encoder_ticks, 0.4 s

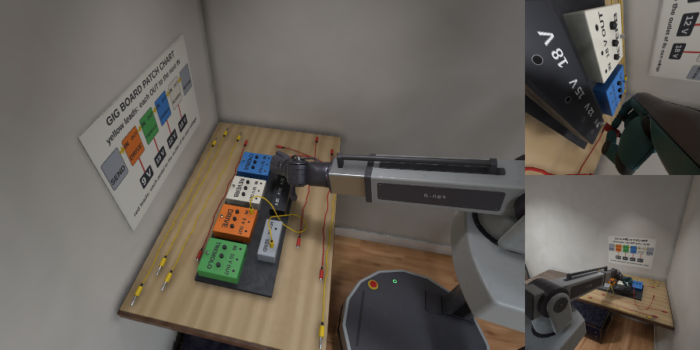R joints 3 74 77 -58 -52 13, 659 -184 105, -18 -76 -63, 98 -14 -11, 0, tips 19 38 104, 19 58 104, 7 33 70, -7 28 64, -17 31 57. Torso joints 695. Base. Camera 468 597 902, 24 -65 -72, -94 -34 -1
2080,2894,77,1388,1458,2198,0,19,38,104,19,58,104,7,33,70,-7,28,64,-17,31,57,695,0,0,2048

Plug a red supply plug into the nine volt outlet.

2137,2944,81,1670,1458,2060,0,20,52,93,21,49,98,7,33,70,-8,29,62,-16,31,57,695,0,0,2048
